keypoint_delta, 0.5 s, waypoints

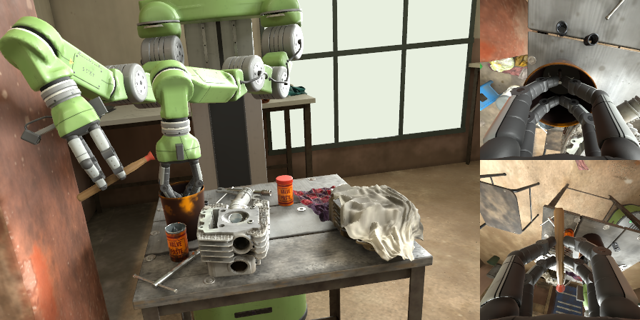R -253 201 619, 36 93 -7, -32 19 93, 7, tips 18 -12 146, 18 11 146, -18 11 145, -18 -12 145. L -156 309 752, -5 100 0, 97 5 26, 0, tips 19 7 146, 18 -8 146, -18 -6 146, -18 4 146. Base. Camera 398, -3 29 96, 100 9 0

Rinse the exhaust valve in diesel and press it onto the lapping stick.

R500500500497502506502499493t500525486i499464476m501466479r501536478 L495488500512499492511501506t500490495i500516492m500514493r500485492 B500500500
